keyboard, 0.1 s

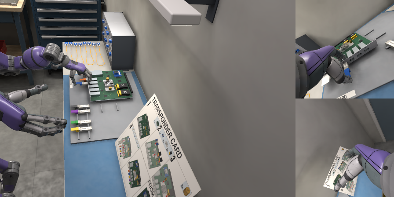R -195 401 453, 72 27 65, 57 30 -76, 96, tips 15 -12 123, 21 106 124, 4 106 125, -13 107 122. L -278 765 1077, 14 99 5, -95 15 -28, 57, tips 15 -11 125, 24 -83 126, 7 -83 125, -10 -40 61. Base. Camera 815, 7 61 79, 99 -11 0

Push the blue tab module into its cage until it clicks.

L> x14 thumb -6 54 25 index 2 -25 7 middle 1 -23 10 ring 0 0 8
